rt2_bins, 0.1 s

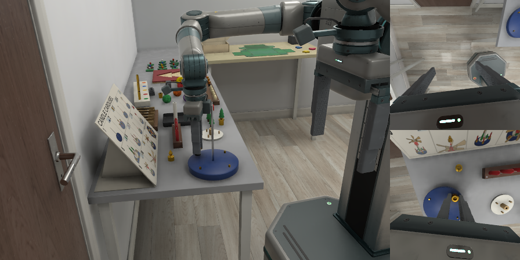R 573 -9 50, 0 0 -100, -40 -92 0, 23. L 414 442 260, 0 0 -100, 0 -100 0, 128. Base. Camera 766 892 541, -18 -89 -42, -97 22 -4

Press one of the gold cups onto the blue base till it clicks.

0 128 128 123 128 128 128 255 128 128 128 128 128 128 0 128 128 128
